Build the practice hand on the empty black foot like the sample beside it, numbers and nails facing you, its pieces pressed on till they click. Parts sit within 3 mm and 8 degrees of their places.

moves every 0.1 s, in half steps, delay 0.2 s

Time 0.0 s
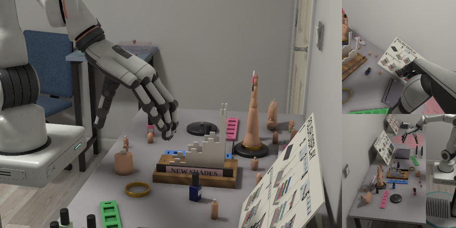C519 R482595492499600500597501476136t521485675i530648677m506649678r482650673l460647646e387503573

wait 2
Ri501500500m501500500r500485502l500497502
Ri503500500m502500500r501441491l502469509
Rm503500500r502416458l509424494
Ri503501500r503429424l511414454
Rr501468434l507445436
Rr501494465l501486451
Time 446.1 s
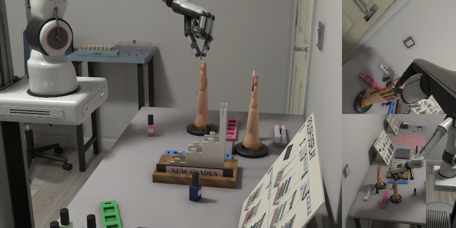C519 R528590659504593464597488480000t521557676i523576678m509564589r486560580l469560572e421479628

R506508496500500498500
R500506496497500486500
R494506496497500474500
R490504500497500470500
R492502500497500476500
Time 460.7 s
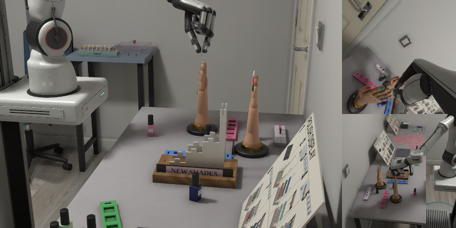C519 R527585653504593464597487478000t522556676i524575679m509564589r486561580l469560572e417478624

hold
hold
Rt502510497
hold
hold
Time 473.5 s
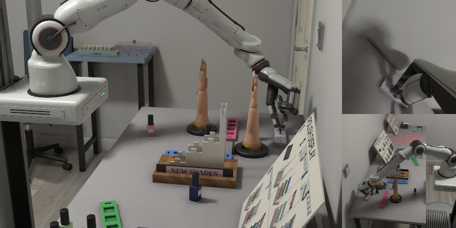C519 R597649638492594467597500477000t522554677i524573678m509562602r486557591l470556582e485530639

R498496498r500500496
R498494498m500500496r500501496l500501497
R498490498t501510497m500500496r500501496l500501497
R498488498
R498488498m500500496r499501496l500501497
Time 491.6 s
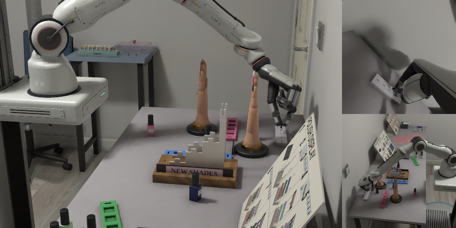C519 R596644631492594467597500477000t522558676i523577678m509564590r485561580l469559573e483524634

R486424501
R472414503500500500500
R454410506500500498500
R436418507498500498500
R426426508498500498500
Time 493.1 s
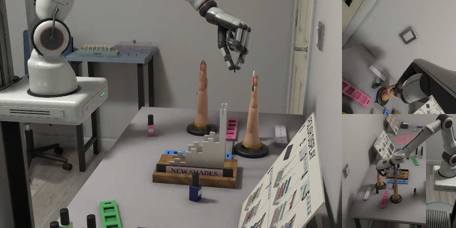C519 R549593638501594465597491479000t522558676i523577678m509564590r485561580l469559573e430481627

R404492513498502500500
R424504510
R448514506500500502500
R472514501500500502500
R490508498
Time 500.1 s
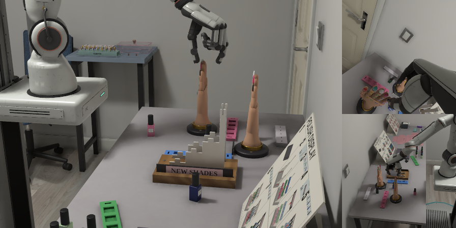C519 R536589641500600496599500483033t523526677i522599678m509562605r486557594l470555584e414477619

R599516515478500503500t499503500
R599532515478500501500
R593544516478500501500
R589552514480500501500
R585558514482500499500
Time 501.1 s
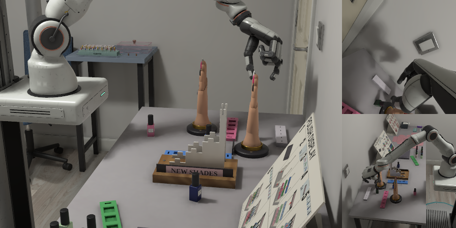C519 R585611647492591460599501483027t522533677i522600678m509562605r486557594l470555584e468506639

R559586509488498499500
R540590506492498498500
R520592503
R508580500498498496500
R502562498
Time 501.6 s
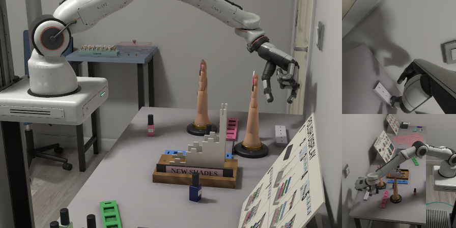C519 R599636648490587451598502482027t522533677i522600678m509562605r486557594l470555584e483532646

R498538500
R498516500
R498502498
hold
hold
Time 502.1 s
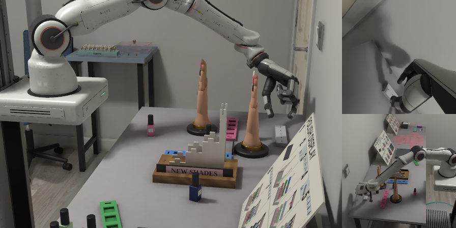C519 R599644649492586450599500483027t522533677i522600678m509562605r486557594l470555584e485537647

hold
hold
R500520500
R500540500
R500546500
R500532500
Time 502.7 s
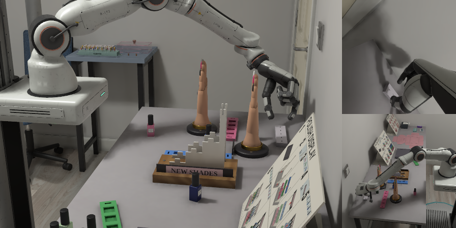C519 R599650649491586451599500483027t522533677i522600678m509562605r486557594l470555584e486540647

R498524498
R498518498
hold
R498502498
hold
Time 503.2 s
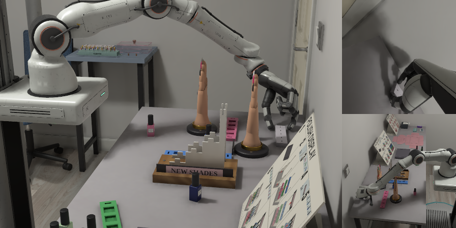C519 R599655649491587451599500483027t521533677i522600678m509562605r486557594l470555584e487545648

hold
Rt500505500i499496500
hold
Ri500496500
Rt501505500i500496500
Rt501505500i500496500
Rt501505500i500496500
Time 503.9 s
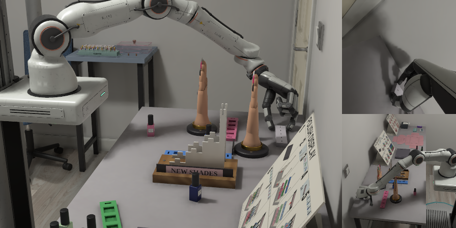C519 R599655649491587451599500483021t520536677i521596678m509562605r486557594l470555584e487545648

Rt501506500i500495500
Rt501504499i500497499
Rt502509498i501493498m500500497r500501497l500500497
Rt502513496i502488496m500499495r500500496l501500496
Rt502512497i501490498r500500496l501501496
Rt502513497i501489498m500500495r500500496l501501496
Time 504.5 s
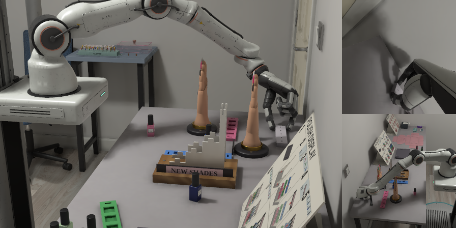C519 R599655649491587451599500483016t520540677i522593678m509562604r486557592l470556583e487545648

Rt502509498i501493498m500500495r500500496l501501496
Rt502505499i501496499r500501496
Rm500500496r500501496l500501497
Rt501505499m500501496r500501497
Rt501506499i500494499r500501497l500501498
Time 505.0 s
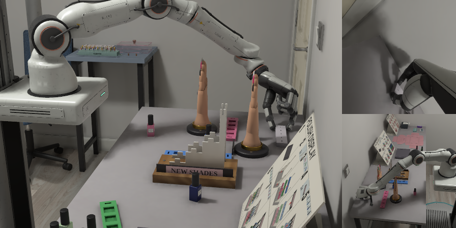C519 R599655649492587451599500483016t521540677i522593678m510561596r486558586l470557577e487545648

Rt501505499i500495499m499501497l500501498
Rr499502498l500501499
R496498490m500501500
R493498474
R490498458500502500500t501506499
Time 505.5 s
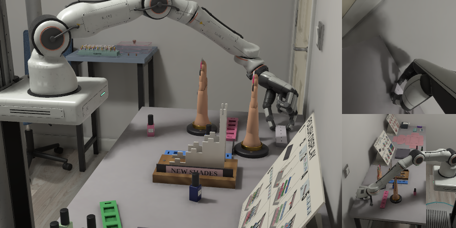C519 R599655648492587451599500483017t521540677i521593678m509563591r486560582l469559574e487544648

R490498456t501505499
R492498458
R494500456500502500500
R494498456500504500500i501494499
R494498454
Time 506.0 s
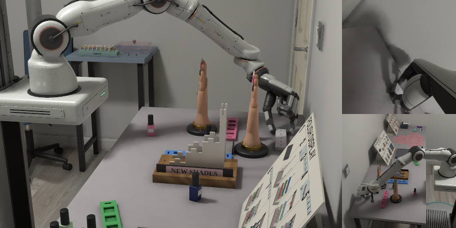C519 R597655636490587451598500482017t521540677i521593678m510563592r485560582l469559574e488539643

R494500458500502498500t500505499i501495499
R494500468500502498500
R495500476t500506498i501493498
R497498488500502500500t501507498i501492498m500500499r500501499l500500499
Rt501509498i501491498m500500498r500501498
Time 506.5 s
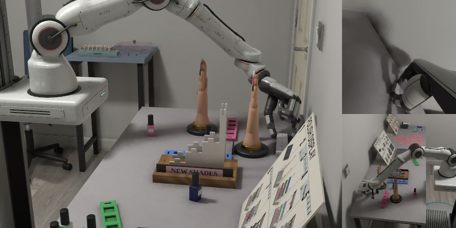C519 R597655628490587451598500480017t521540676i522593678m510563592r485560582l469559574e488536639

Rt501508499i501493499
R498498500t500505499i500496499
Rm500500501r500500501l501500501
R498498496
R497498480i501495499m500500502
R494498460500502500500
R494498450500504500500
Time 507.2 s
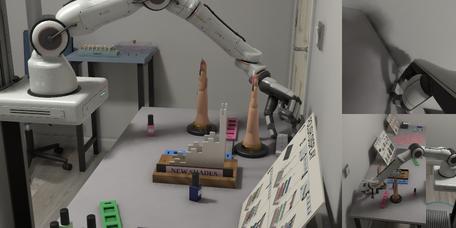C519 R597655627490587451598500479017t520540676i521593678m510563591r486560581l469559574e488536638

R494498448500504500500
R492498450500504500500
R492498450
R492498456
R492498466
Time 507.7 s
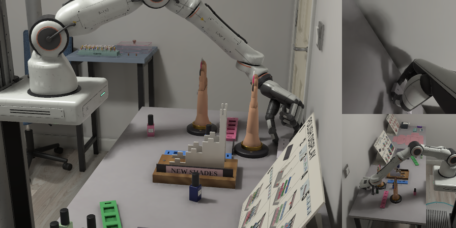C519 R595655615488587452597500476017t520540676i522593678m510563592r486560581l469559574e488533632

R493498474500502500500
R493498480
R495498486
hold
hold
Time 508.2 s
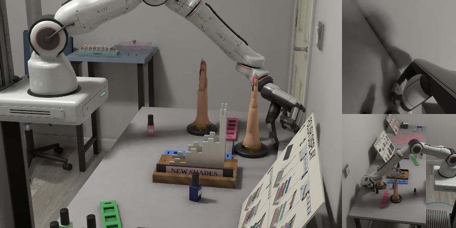C519 R594655608488587452597500476017t520540676i522593678m510563592r486560581l469559574e488532629

hold
Rt500502500i500497500
Rt500499500i500499500
Ri500501500
Rt500499500i500502500
Rt500498500i500503500
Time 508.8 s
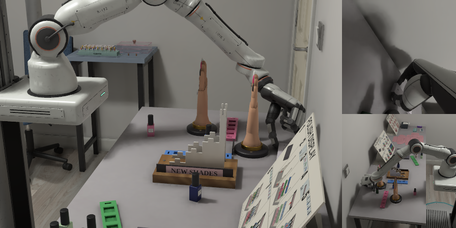C519 R594655607488587452597500475019t520538677i522594678m510563592r486560581l469559574e488532629

Rt500497500i500504500
Rt501495500i500506500m500498504r500498504l500499502
Ri500506500m499499508r500497505
Ri500505500m499499510r500499504l501496505
Ri500502500m499500508r500500503l501497505
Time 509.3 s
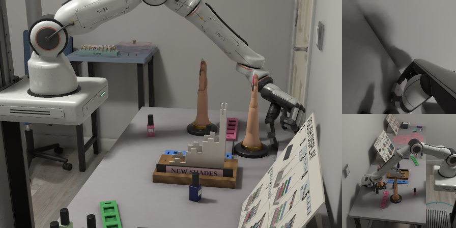C519 R594655607488587452597500475026t521534677i522600678m509562596r486558585l469558576e488532629

Ri500499500m500500503r500500503l501498505
Rt501499500m500500503r500500503
Rt501501500i500499500r500499506l501501504
Rt501506499i500494499m500501500r500499503l501501502
Rt501511498i501489498m500500496r500500498l501501498
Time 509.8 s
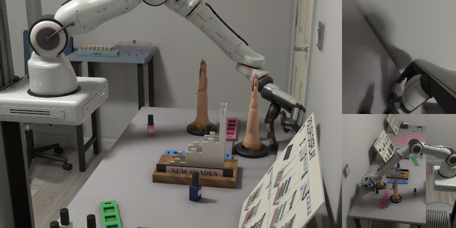C519 R594655607487587452597500475027t521533676i522602678m509561605r486558592l470555583e488532629

R498488498t501513498i501487498m500500495
R498466498t500494501i499503501m500500503r500500502l500500502
R498448498t499491501i498506501m500500503r500500503l500500503
R498444500t499490501i498507501m500500503r500500503
R498464498t500496500i500502500m500501502r500500502l500500501
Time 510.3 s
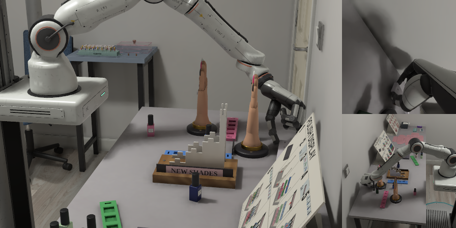C519 R594649607488587452597500476023t522536676i522599678m509561604r486557592l470556583e486528629

R498486498t500500501
R496500498t500501500i500499500
hold
hold
R498482498
R498460498
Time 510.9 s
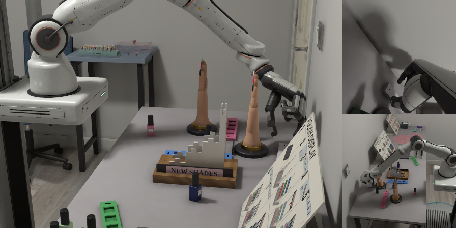C519 R594645607488587452597500475028t521532677i521601678m509562606r486557594l469556584e485525629

R498432498
R498412498
R498398498
R496394498
R496394498
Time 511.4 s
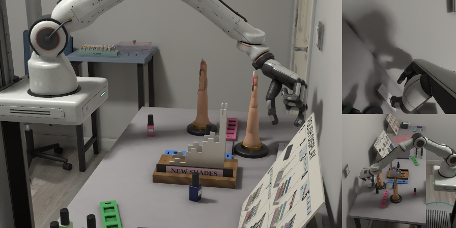C519 R594627607488587452597500476028t521532676i521601678m509562606r486557594l469556584e479516628

R498396498
R492398500
R484396503502500500500
R466404510506500500500
R447414517510498498500
